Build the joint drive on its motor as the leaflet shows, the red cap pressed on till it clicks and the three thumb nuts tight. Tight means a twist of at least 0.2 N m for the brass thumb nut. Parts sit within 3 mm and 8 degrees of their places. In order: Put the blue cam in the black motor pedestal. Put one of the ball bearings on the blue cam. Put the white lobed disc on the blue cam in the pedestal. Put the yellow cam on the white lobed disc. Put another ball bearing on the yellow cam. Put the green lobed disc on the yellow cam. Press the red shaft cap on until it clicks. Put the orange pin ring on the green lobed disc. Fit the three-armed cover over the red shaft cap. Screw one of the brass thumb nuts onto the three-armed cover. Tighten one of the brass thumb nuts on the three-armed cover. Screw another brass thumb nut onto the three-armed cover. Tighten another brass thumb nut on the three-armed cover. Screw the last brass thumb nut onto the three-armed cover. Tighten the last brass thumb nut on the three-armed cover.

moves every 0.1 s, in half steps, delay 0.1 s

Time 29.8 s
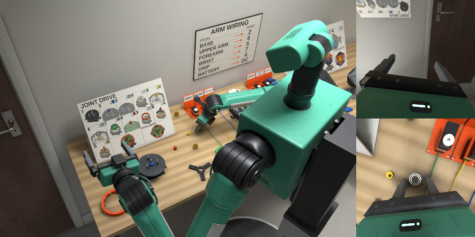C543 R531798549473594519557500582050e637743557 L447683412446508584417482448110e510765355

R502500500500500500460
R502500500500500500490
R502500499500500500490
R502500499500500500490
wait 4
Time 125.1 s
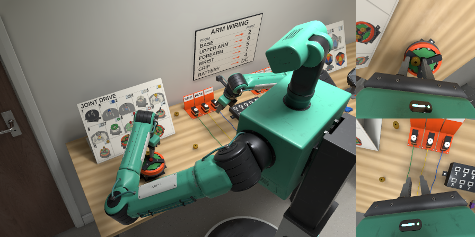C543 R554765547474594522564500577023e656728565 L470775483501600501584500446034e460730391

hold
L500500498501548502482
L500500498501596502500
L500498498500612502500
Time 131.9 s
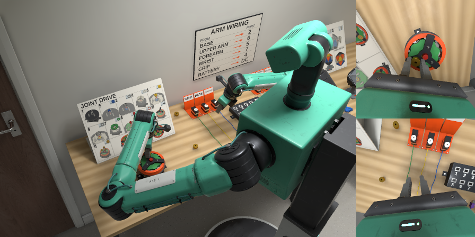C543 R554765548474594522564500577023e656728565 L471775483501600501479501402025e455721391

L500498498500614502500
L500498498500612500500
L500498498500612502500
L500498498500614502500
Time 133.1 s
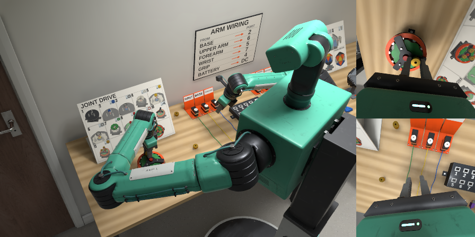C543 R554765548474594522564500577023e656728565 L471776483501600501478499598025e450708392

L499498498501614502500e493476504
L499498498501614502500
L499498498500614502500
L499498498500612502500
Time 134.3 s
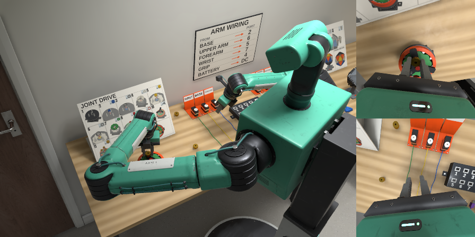C543 R554765548474594522564500577023e656728565 L471776483501600502600499509025e448700394

L499496498500402500509
L500498498500386498500e502512499
L500498498500388500500
L502500499500388500500
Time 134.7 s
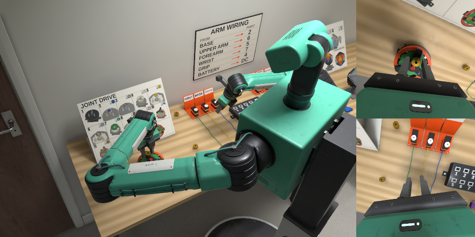C543 R554765547474594522564500577023e656728565 L470775483500600501555499584034e448702393

L502500499500386498500
L500498498500386498500
L500498498500388500500
L502498499500388500500
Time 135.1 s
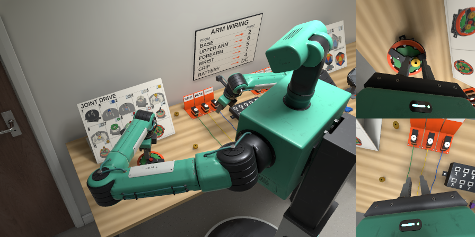C543 R554765547474594522564500577023e656728565 L470775483501600501482499598034e449707393

L502498499502386499500
L502498499502388499500e504514499
L502500499500388500500
L500498500500386500500
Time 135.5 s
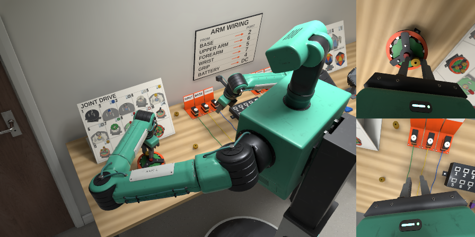C543 R554765547474594522564500577023e656728565 L470775483501600501414500551034e450710392

L500500498500386498500
L502498499500388498500
L502498499500388500500
L502498499500388500500
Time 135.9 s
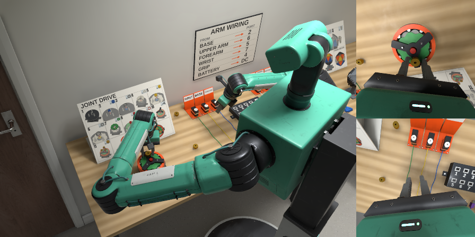C543 R554765547474594522564500577023e656728565 L470775483501600501406501467034e452715391

L502500499500388500500
L502500499500386500500
L500498498500386500500
L500498498500388500500e508518500
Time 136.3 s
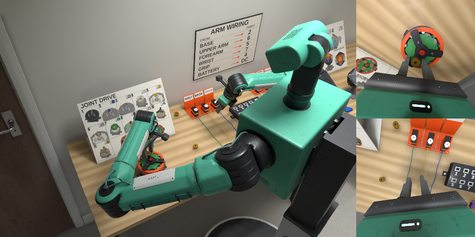C543 R554765548474594522564500577023e656728565 L470775483501600501464501407034e454721391

L502498499500386500500
L502498499500386500500
L502498500502388500500
L500498500502388499500
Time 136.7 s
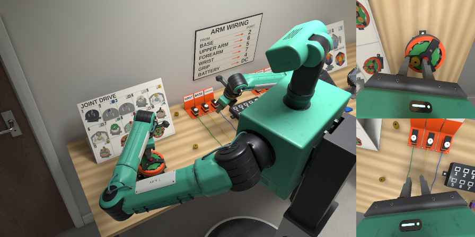C543 R554765548474594522564500577023e656728565 L471775483500600501557501418034e457726390

L500500498500396498500
L501500496498434500500
L500498498500476500500
hold
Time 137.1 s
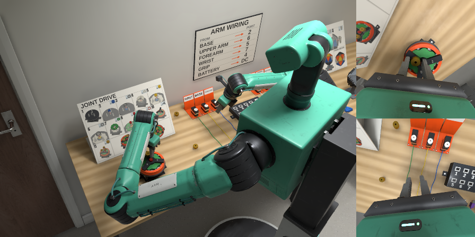C543 R554765548474594522564500577023e656728565 L470775483501600501585500447034e459730390

hold
L502498499500550502482
L502498500500598502500
L502498499500614500500
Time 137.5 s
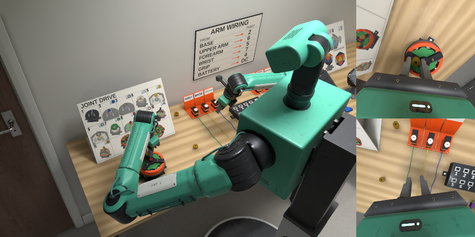C543 R554765547474594522564500577023e656728565 L470775483500600501560501420025e458727391

L502498499500614500500
L500498498500614502500
L500498498500612502500
L500498498500612502500e486470505
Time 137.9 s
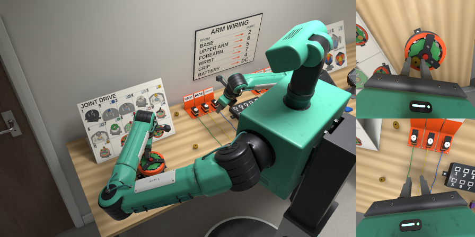C543 R554765548474594522564500577023e656728565 L470776483501600501478501402025e455721391

L500498498500614502500
L500498498500614502500
L500498498500612502500
L500498498500614502500
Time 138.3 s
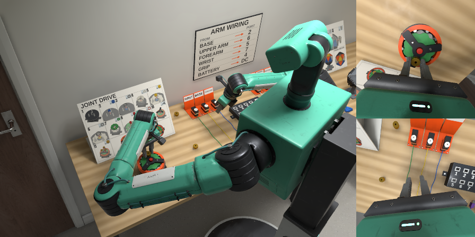C543 R554765548474594522564500577023e656728565 L471776483501600501412501453025e452716391

L501498496500614502500
L501498496500614502500
L499498498500612502500
L499498498500612502500
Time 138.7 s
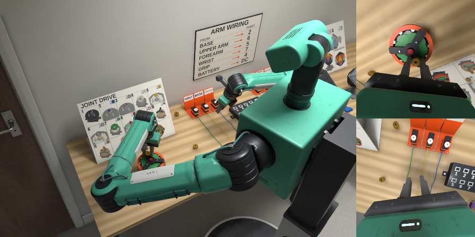C543 R554765548474594522564500577023e656728565 L471776483501600501407501537025e451712392

L499498498500614502500
L499498498499614504500
L499498498501614504500
L499498498501612502500e493476504
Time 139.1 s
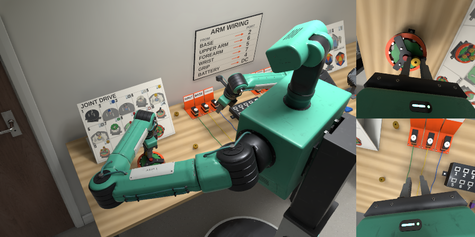C543 R554765548474594522564500577023e656728565 L471776483501600501469499595025e450708392

L499498498500612502500
L499498498500614502500
L499498498500614502500
L499498498500614502500
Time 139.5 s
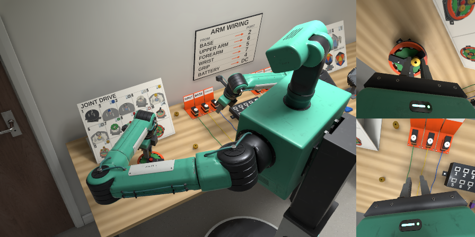C543 R554765548474594522564500577023e656728565 L471776483501600501561498579025e448703393

L499498498500612502500
L499498498500612502500
L499498498500606502500
L499498498500566502500
